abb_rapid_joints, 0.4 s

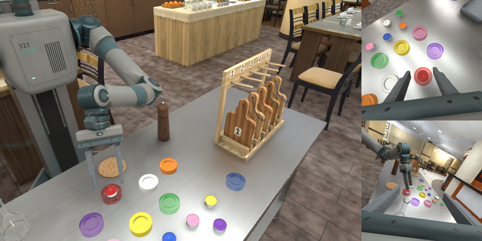R joints 21 55 5 91 125 -73 105, 611 -401 221, 42 89 -16, 89 -37 27, 128. L joints 63 5 -60 93 -138 94 38, 686 -103 72, 42 -24 -88, -50 -86 -1, 66. Torso joints 635. Camera 1165 -312 634, -55 61 -57, 73 68 2
T_ROB_R: MoveAbsJ [21.1,55.4,4.7,91.5,125.5,-73.2,104.6], vmax, fine, tool0;
T_ROB_R: g_MoveTo 128.0;
T_ROB_L: MoveAbsJ [63.2,5.4,-60.2,93.1,-138.2,93.6,38.5], vmax, fine, tool0;
T_ROB_L: g_MoveTo 66.4;
Set_torso [634.5];

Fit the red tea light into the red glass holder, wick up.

T_ROB_R: MoveAbsJ [21.1,55.4,4.7,91.5,125.5,-73.2,104.5], vmax, fine, tool0;
T_ROB_L: MoveAbsJ [70.4,9.0,-60.1,103.8,-129.0,101.1,46.8], vmax, fine, tool0;
T_ROB_L: g_MoveTo 80.4;
